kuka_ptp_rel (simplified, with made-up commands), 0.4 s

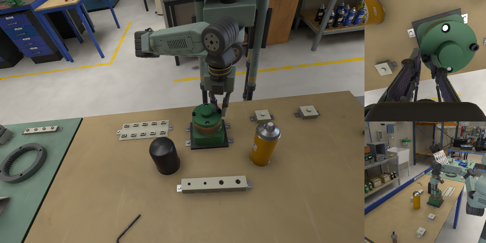R joints 64 108 -61 118 -60 105 -115, 586 2 143, 0 0 -100, -3 -100 0, 17. Torso joints 554. Base. Camera 1030 45 600, -61 -26 -75, -22 96 -15

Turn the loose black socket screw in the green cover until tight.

PTP_REL {A1 -1.01, A2 -1.73, A3 0.86, A4 0.00, A5 -0.89, A6 1.67, A7 -38.14}
GRIP(9.4)
